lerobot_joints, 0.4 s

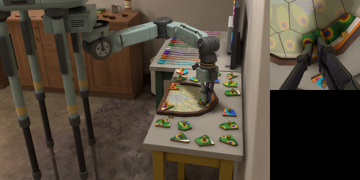R joints -34 94 88 103 -94 -91 -13, 707 -151 39, 0 0 -100, 83 56 0, 10. Torso joints 612. Base. Camera 447 -1404 707, -4 90 -44, 100 2 -5
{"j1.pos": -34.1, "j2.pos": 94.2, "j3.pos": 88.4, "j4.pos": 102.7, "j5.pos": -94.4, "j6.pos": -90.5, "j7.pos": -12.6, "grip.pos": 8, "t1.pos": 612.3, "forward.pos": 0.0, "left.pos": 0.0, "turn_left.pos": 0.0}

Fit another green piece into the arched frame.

{"j1.pos": -34.1, "j2.pos": 94.2, "j3.pos": 88.4, "j4.pos": 102.7, "j5.pos": -94.4, "j6.pos": -90.5, "j7.pos": -12.6, "grip.pos": 20, "t1.pos": 612.2, "forward.pos": 0.0, "left.pos": 0.0, "turn_left.pos": 0.0}
